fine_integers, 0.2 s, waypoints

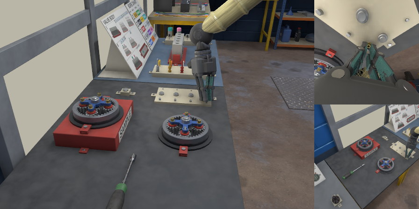R 625 -480 34, -22 27 -94, -76 -65 -1, 9. Base. Camera 456 475 509, 32 -82 -47, -93 -36 0
62466,-48022,3446,-26815,12340,4681,944,0,0,0

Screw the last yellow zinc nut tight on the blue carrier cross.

62455,-47873,4733,-26875,12226,4699,3,6,0,3
